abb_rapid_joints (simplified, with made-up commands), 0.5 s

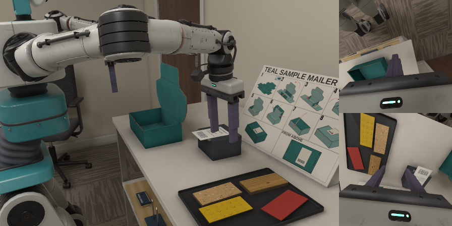R joints 114 65 -121 89 99 -76 22, 497 -424 136, 9 2 -100, 2 100 3, 73. L joints 116 52 -114 118 104 -76 41, 396 206 161, 0 -7 -100, 34 94 -6, 0. Torso joints 361. Base. Camera -4 -996 462, 47 82 -33, 86 -51 -5
T_ROB_R: MoveAbsJ [113.7,65.2,-120.6,89.0,99.3,-76.0,21.9], v10, fine, tool0;
T_ROB_R: g_MoveTo 72.8;
T_ROB_L: MoveAbsJ [115.8,52.3,-114.2,118.3,103.9,-76.3,41.4], v10, fine, tool0;
T_ROB_L: g_MoveTo 0.0;
Set_torso [361.2];
Set_base [0.0,0.0,0.0];

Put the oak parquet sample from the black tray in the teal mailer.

T_ROB_R: MoveAbsJ [106.4,60.4,-122.4,66.3,103.5,-69.7,12.7], v300, fine, tool0;
T_ROB_L: MoveAbsJ [116.0,52.3,-114.2,118.3,104.1,-76.5,41.3], v10, fine, tool0;
Set_torso [360.0];
